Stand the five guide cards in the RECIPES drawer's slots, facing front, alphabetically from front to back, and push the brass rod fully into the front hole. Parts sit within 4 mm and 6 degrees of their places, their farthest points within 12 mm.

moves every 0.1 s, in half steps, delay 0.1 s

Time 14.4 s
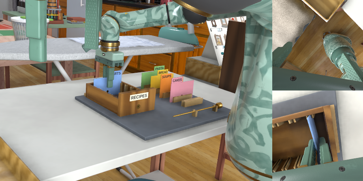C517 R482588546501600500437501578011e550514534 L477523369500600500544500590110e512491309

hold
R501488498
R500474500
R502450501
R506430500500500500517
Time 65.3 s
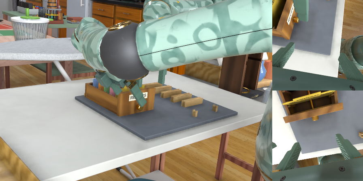C517 R516571502500600499578501563080e581511535 L503573478550578538561499421101e499524388

hold
hold
hold
hold
hold
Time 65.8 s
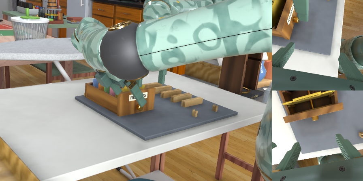C517 R516571502500600499578501563080e581511535 L503573478550578538561499421101e499524388

done
